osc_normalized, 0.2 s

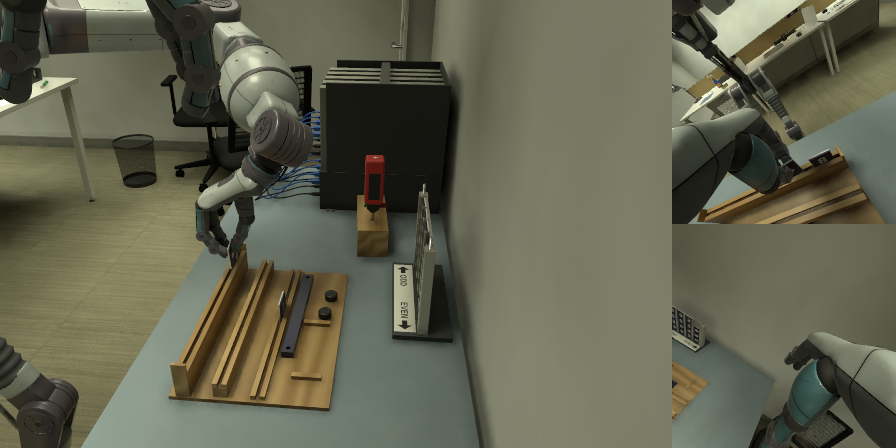R 605 -339 1339, 0 0 -100, 100 0 0, 119, tips 21 -14 152, 30 130 154, 6 130 155. L 527 156 909, 1 0 -100, 100 8 1, 0, tips 22 -47 153, 30 -68 154, 6 -68 154. Base. Camera 808 -720 1433, -7 88 -47, 100 8 0

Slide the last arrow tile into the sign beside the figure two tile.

[0.000, 0.000, 0.000, 0.000, 0.000, 0.000, -1.00, 0.000, 0.000, 0.000, 0.000, 0.000, 0.000, 0.000, 0.000, 0.000, 0.107, -0.018, 0.075, -0.017, 0.000, 0.229, 1.00, 0.000, 0.000, 0.000, 0.000, 0.000, 0.000, 0.000, 0.000, 0.000, 0.000, 0.000, 0.000]
